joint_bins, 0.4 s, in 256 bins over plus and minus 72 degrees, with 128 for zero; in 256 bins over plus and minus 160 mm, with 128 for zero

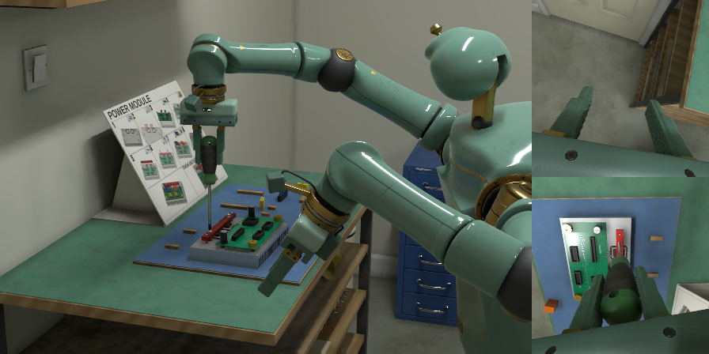R joints 138 16 -117 51 -97 117 -96, 661 -182 220, 1 -2 -100, 100 -6 1, 33. L joints 129 83 -89 126 -121 94 5, 516 348 182, 54 -11 -83, -21 -98 -1, 60. Torso joints 164. Camera 491 1568 702, 3 -96 -29, -100 -3 1

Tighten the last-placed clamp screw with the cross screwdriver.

127 127 129 125 126 131 215 46 128 128 128 128 128 128 128 140 128
